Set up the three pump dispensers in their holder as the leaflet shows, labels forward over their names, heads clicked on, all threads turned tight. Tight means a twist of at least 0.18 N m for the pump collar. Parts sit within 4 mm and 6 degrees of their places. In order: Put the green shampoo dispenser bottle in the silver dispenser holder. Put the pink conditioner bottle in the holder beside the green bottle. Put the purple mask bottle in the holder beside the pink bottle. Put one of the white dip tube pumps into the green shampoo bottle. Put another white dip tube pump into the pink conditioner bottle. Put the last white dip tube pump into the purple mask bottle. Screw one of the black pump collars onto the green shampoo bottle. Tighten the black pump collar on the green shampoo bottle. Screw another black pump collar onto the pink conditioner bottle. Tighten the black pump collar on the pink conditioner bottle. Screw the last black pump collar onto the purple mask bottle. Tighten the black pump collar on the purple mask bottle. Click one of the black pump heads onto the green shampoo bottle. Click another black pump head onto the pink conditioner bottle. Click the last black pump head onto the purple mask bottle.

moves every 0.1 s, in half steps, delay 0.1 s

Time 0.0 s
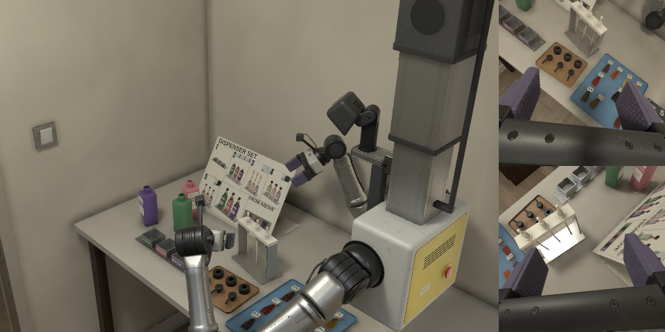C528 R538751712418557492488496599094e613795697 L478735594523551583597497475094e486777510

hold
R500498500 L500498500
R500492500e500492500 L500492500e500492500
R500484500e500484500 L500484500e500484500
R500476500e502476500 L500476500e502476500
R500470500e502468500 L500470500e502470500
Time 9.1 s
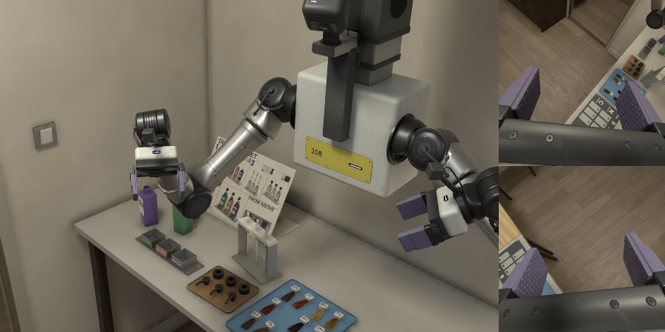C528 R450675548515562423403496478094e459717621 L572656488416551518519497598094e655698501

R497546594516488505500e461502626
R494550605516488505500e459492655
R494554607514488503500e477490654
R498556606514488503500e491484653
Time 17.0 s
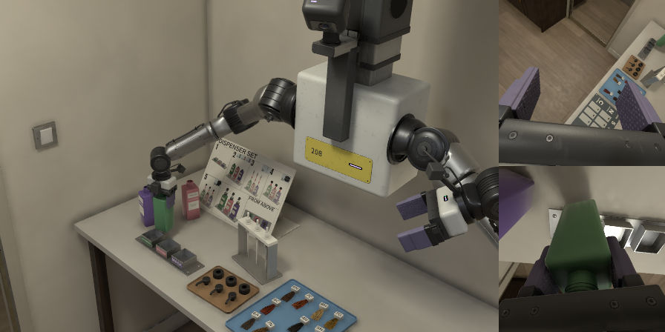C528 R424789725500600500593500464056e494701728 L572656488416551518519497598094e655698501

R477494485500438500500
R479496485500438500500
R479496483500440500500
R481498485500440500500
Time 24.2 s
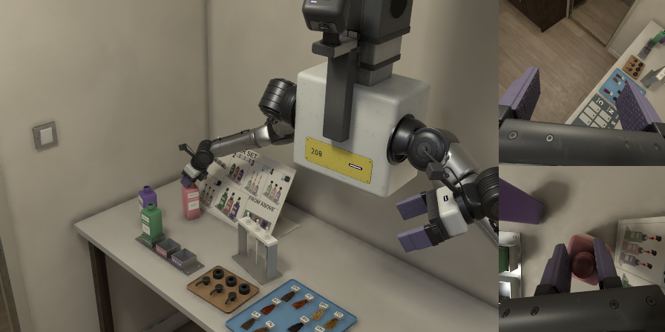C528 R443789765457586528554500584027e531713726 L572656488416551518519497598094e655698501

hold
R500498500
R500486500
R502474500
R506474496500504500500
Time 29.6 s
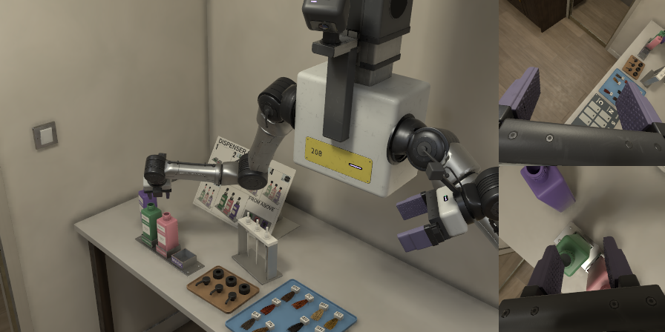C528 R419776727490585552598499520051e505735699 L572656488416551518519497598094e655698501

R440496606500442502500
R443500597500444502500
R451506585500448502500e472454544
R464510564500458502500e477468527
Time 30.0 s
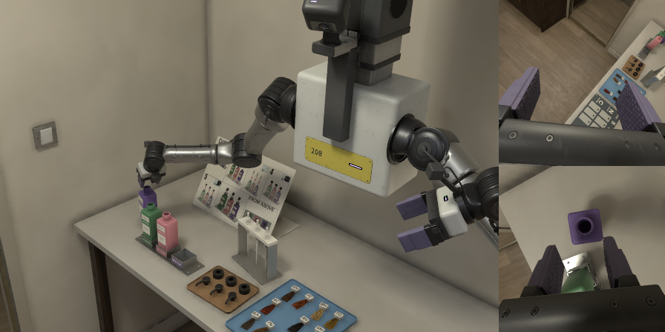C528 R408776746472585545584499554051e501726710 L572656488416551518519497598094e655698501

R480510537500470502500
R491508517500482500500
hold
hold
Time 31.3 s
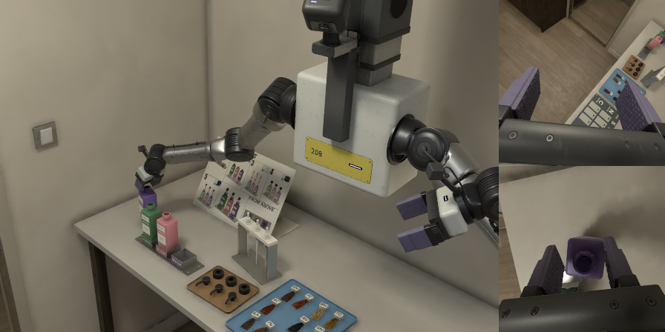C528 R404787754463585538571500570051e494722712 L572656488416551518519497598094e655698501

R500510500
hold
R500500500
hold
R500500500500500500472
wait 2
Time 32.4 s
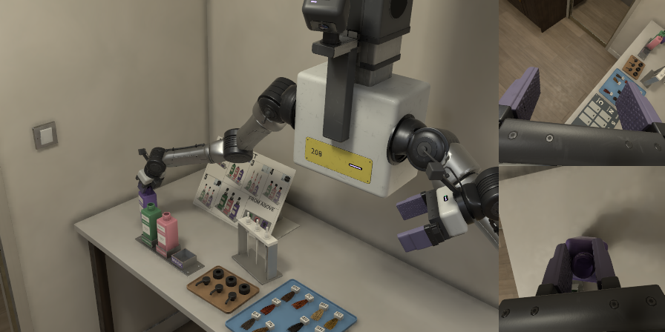C528 R404789754463585538571500570026e493722711 L572656488416551518519497598094e655698501

hold
R500498500
R500486500
R502476502
R512476507
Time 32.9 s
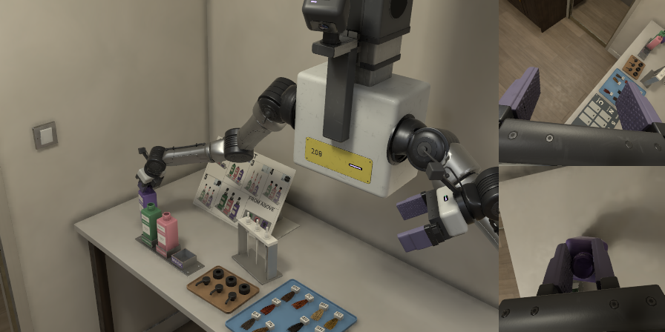C528 R404786754463585538571500570026e495721712 L572656488416551518519497598094e655698501

R527480513500498500500
R555486521e561504519
R581488523500496500500e587504521
R601488510500494500500e609502522
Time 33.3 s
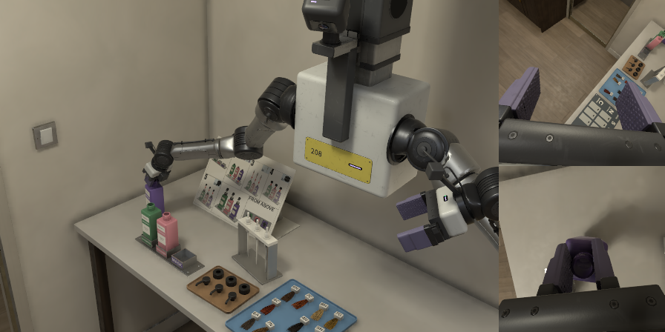C528 R413782758462585537570500571026e502721715 L572656488416551518519497598094e655698501

R606484494500494500500
R605482474500494500500
R600482456500492500500e618496495
R591482437500490500500e609500482
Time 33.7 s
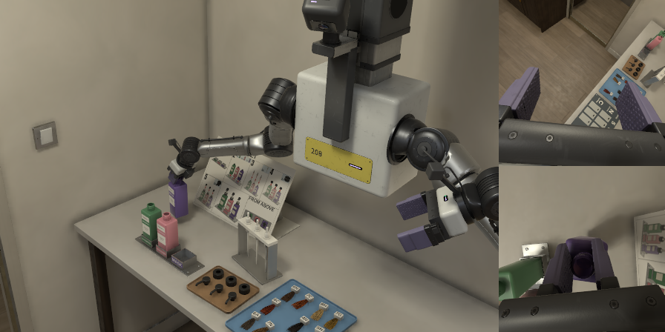C528 R438778753460585536566500575026e534721719 L572656488416551518519497598094e655698501

R580484423500490500500e597500475
R567486414500492500500e584502469
R557486405498492500500e572504466
R544488395498490500500e558510461
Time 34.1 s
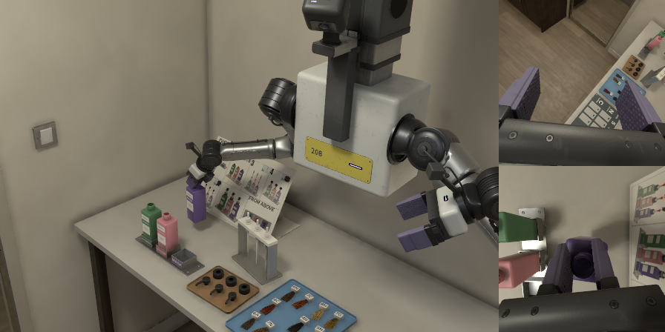C528 R453775738458584533562499579026e550721714 L572656488416551518519497598094e655698501

R532492390500490500500e544518457
R514498385500490500500e521526455
R495500384498492500500e501534454
R476504389498492500500e479542455
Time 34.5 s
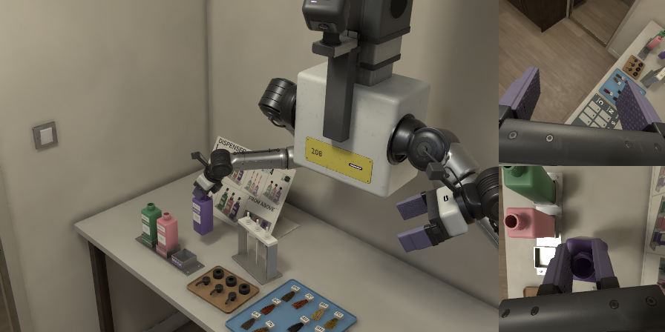C528 R458773710456585530555500583026e560726702 L572656488416551518519497598094e655698501

R458510398500492500500e460548458
R445514413e442546463
R440516431498496500500e438540469
R453512457
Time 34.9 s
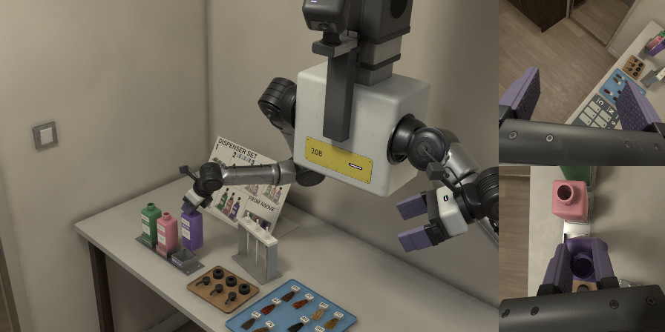C528 R449775693455585528552500585026e552734696 L572656488416551518519497598094e655698501

R469508478
R485504491
R496500496
hold
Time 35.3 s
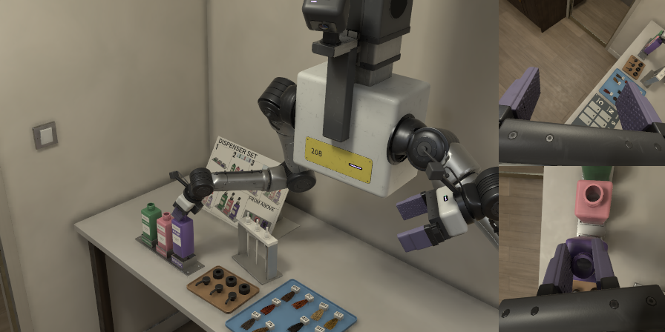C528 R443777688454585527551500586026e544738693 L572656488416551518519497598094e655698501

hold
R500508502
R500516502502498500500
R500524500
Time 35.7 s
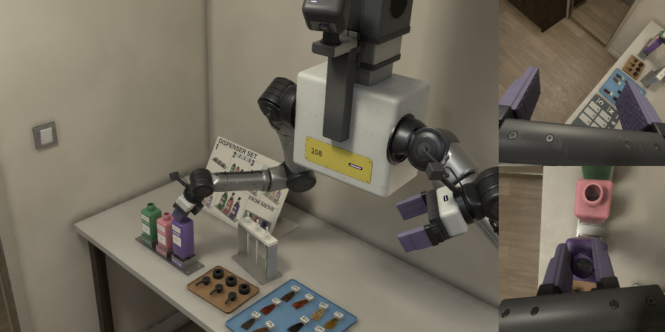C528 R443778688454585527551500586026e544738692 L572656488416551518519497598094e655698501

R500528500
R500532500
R502532500e501506486
R500524500
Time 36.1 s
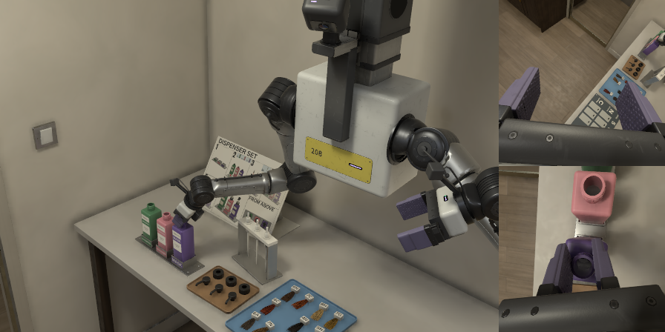C528 R443785688454585527550500586026e544739691 L572656488416551518519497598094e655698501

R500516500
hold
hold
R502502500500500500524
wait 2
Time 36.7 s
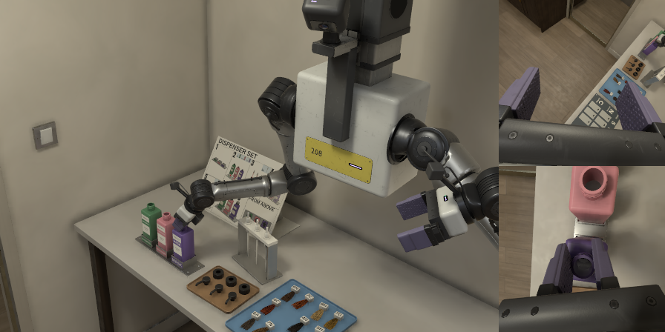C528 R443787688454584527550500586026e544739690 L572656488416551518519497598094e655698501

R500502500
hold
hold
hold
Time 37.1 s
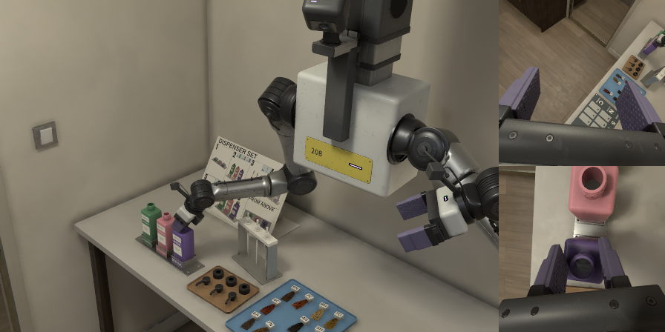C528 R443788688454584527550500586049e544739690 L572656488416551518519497598094e655698501

hold
R500496500
R500484500
R500470500
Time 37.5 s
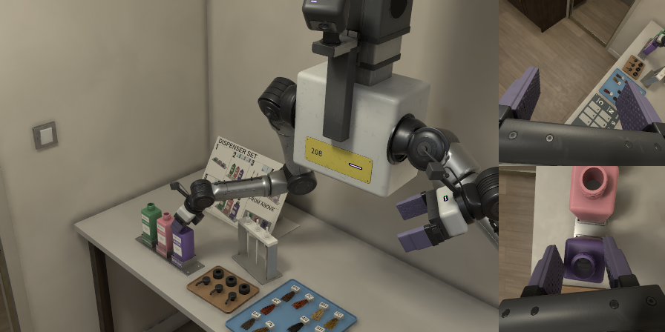C528 R443787688454585527550500586050e544739690 L572656488416551518519497598094e655698501

R504446498
R512424495e509492514
R531414486e523490509
R547418477e536488504
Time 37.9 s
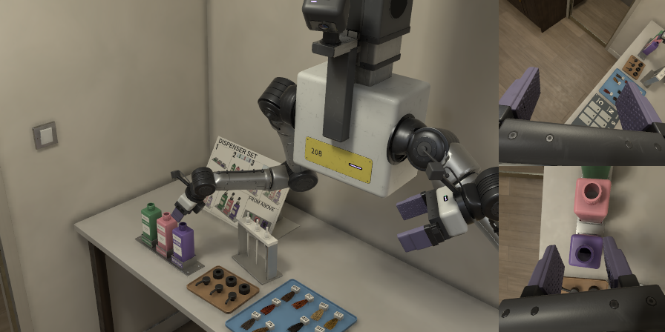C528 R447771686454584527550500586050e547737693 L572656488416551518519497598094e655698501

R557426475e542486500
R555436477e540486498
R543452482
R525470489
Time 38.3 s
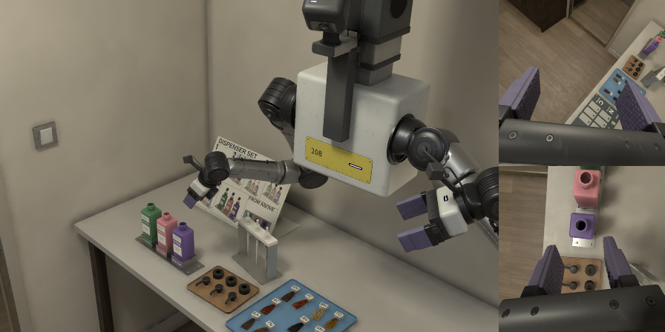C528 R458757681454584527550500586050e555734693 L572656488416551518519497598094e655698501

R510486495
hold
R500500500
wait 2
R500492500e500494498 L500492500e500492500
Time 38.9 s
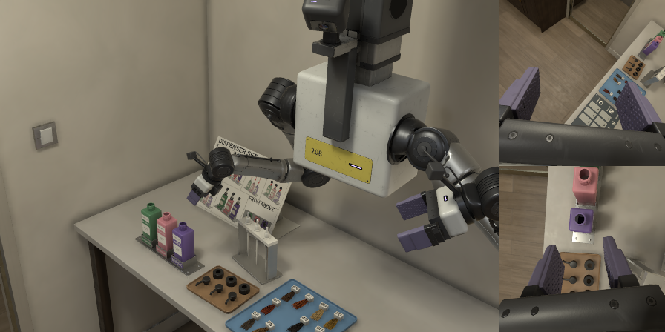C528 R459755681454584527550500586050e556734693 L572656488416551518519497598094e655698501

R500478500e500478498 L500476500e500476500
R500462500e500464500 L500460500e500462500
R500452500e496458502 L500452500e500452496
R500450500e496460502 L500450500e502452496
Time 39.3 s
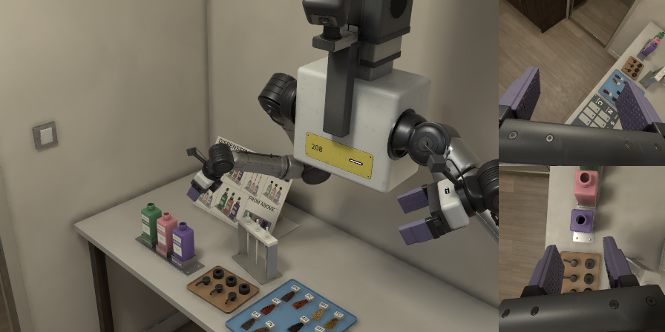C528 R459748681454585527550500586050e556727693 L572650488416551518519497598094e655690500

R500456500e498460500 L500458500e500458498
R500462500e500460500 L500462500e500462500
R500464500e500460500 L500462500e500462502
R500462500e500460500 L500460500e500460500
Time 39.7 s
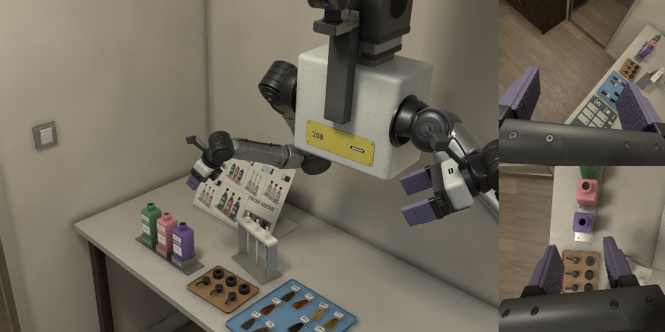C528 R459740681454584527550500586050e556721693 L572641488416551518519497598094e655683500

R500464500e500460498 L500464500e500464502
R500472500e504460496 L500474500e500472506
Re504478496
L500498500
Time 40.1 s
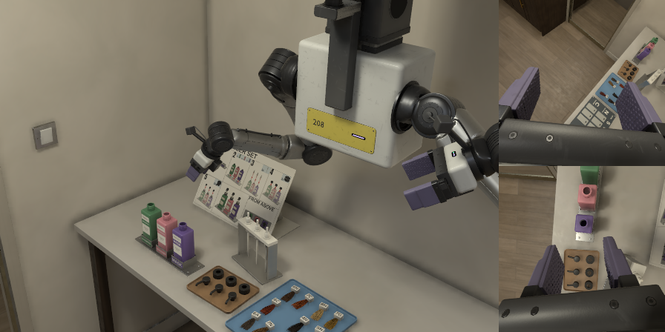C528 R459732681454585527550500586050e556712693 L572633488416551518519497598094e655675500

hold
hold
R500498500
R500500500
R506508496
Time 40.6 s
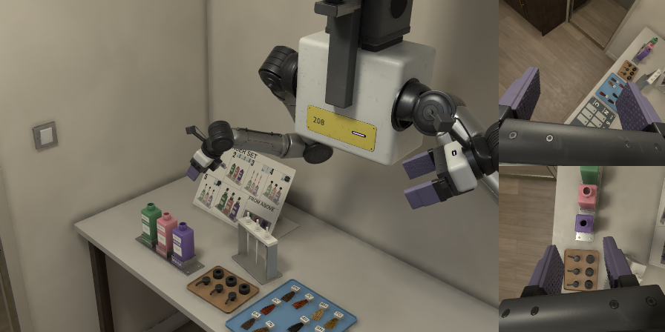C528 R459732681454584527550500586050e556711693 L572633488416551518519497598094e655675501

R513518489
R525536479
R532552470
R538558466e546496457
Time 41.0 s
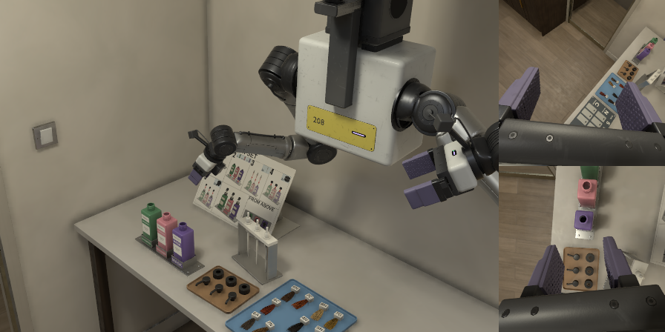C528 R462736678454584527550500586050e560711690 L572633488416551518519497598094e655675501

R536556466
R527542474
R515524485e512492499
R508510494e503494510
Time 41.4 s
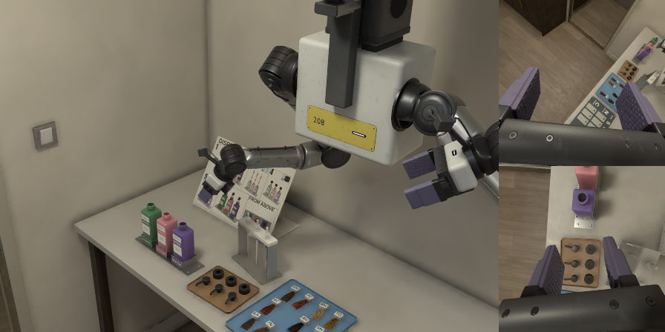C528 R469748671454584527550500586050e569710683 L572633488416551518519497598094e655675501

hold
R500500500
hold
B500500499
B500500494
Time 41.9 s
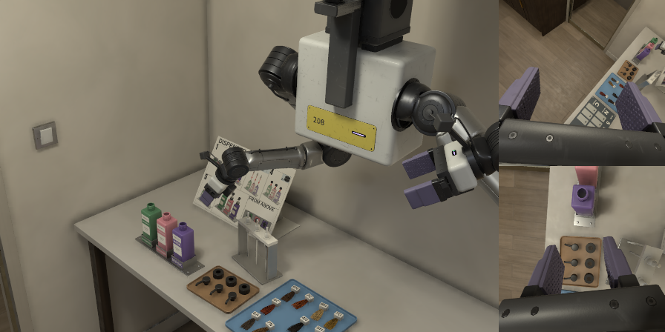C528 R470749671454584527550500586050e569709684 L572633488416551518519497598094e655675500

B500500483
B500500471
B500500460
B500500449
